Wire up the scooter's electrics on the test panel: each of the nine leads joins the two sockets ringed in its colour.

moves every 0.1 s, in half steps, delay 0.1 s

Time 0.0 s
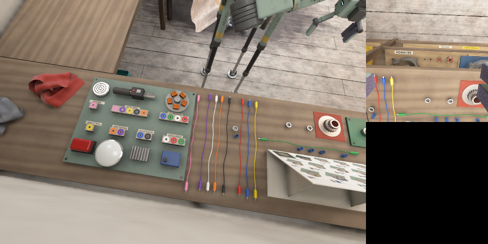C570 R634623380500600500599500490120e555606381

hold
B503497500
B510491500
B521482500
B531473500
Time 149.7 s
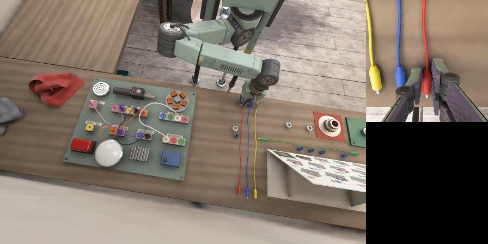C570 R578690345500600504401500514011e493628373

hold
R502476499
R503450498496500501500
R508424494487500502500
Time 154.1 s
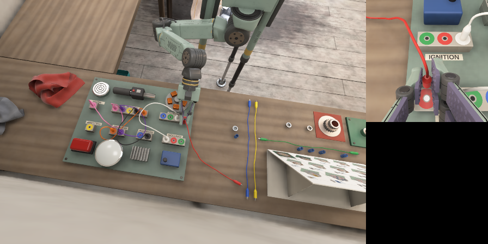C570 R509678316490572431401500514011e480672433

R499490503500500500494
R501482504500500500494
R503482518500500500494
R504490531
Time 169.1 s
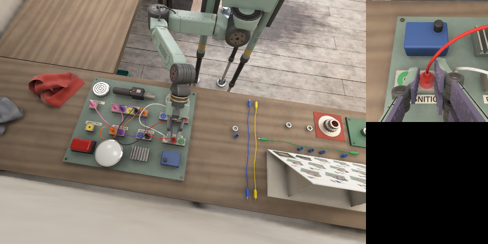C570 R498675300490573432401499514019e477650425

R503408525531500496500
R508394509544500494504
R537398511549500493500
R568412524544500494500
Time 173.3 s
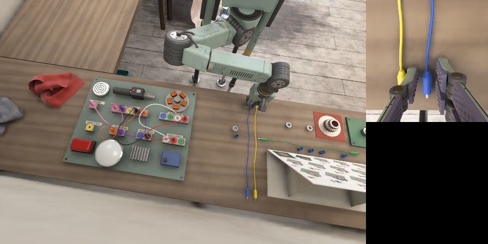C570 R587690342500600503401500514023e499628364

hold
hold
hold
hold
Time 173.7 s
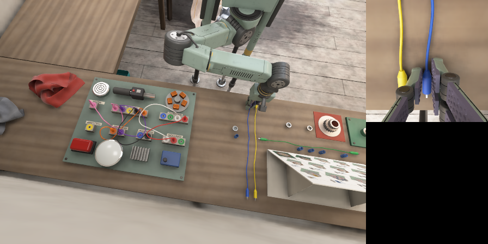C570 R587690342500600504401500514011e499628364

hold
R499476498498500501500
R498448497496500501500
R496418491488500501500
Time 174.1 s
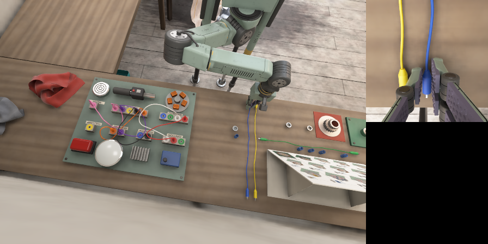C570 R586687342500600503401500514011e499628365

R494400485481500504500
R492384481476500504500
R489376481473500504500e503450532
R481374476471500503500e501458536
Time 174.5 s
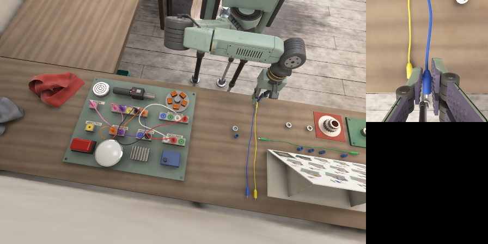C570 R585666339498599489401500514011e500617370

R469380473469500504500e494466541
R440402466472500505500
R412428461475500503500
R390458457480500502500
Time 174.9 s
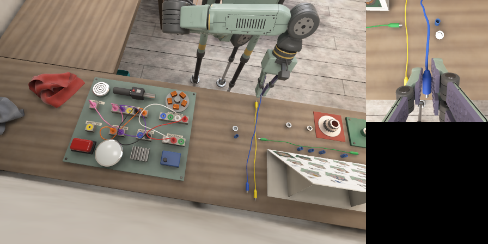C570 R576643333496595469401500514011e498611379

R380476457481500504500
R377488459483500504500e449544581
R376494462483502504500e455540590
R371500465481502504500e460552583
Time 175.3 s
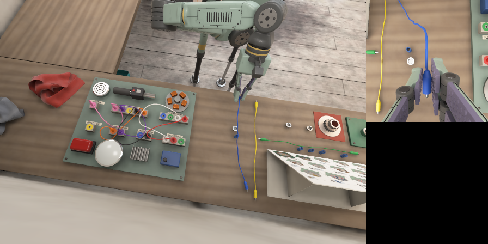C570 R551638324494590457401500513011e487621393

R374506468482500503500
R370516473482500503500
R373522478483500504500
R374526483483500504500
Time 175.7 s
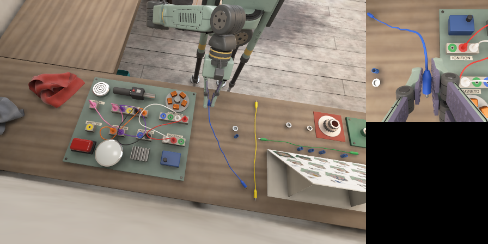C570 R525640319493584446401501514011e480634408

R374528483482502503500
R374532483482502503500
R381536483483500504500
R395554485485500503500
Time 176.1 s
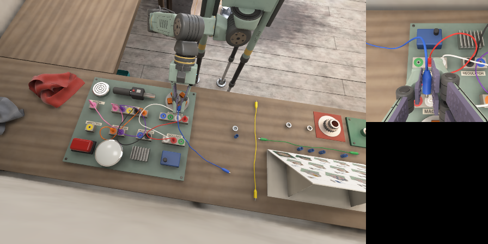C570 R499646315491577436401500514011e477650421

R420570490489500502500
R452586494494502502500
R478592496
R494592499498500501500
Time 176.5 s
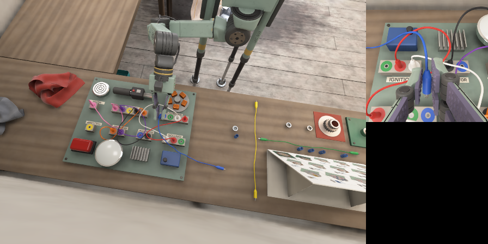C570 R484661313490572432401500514011e478666428

R502586499e517568517
R502570503
R502552503
R501526504
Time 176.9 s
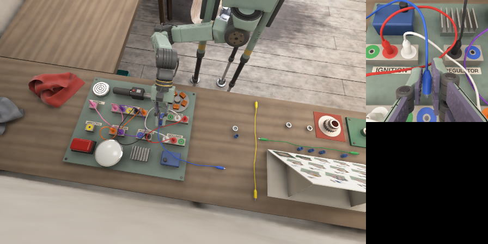C570 R484677314490572431401500514011e482680432

R502510506
R502498513
R503492518
R503490518
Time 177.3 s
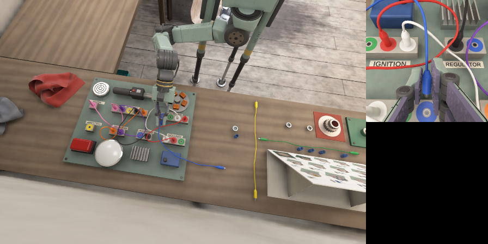C570 R484679315490572431401500514011e483682434

R504492519
R504494519
R501496516
hold
